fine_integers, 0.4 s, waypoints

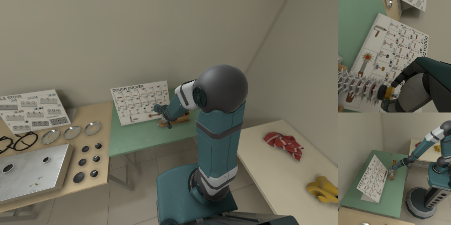R 546 111 186, 64 -37 -67, 50 86 0, 17, tips 15 24 124, 15 69 126, 6 44 74. Base. Head -10 50. Camera 15 160 778, 63 -11 -77, -17 -98 0
54607,11081,18621,6093,22442,-2641,1749,1522,2375,12448,1514,6889,12553,641,4360,7379,0,0,0,-1742,8739

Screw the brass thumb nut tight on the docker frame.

54750,11057,18645,7924,23767,-2578,1455,1522,2275,12448,1518,6035,12563,638,4346,7384,-4,1,1,-1742,8738
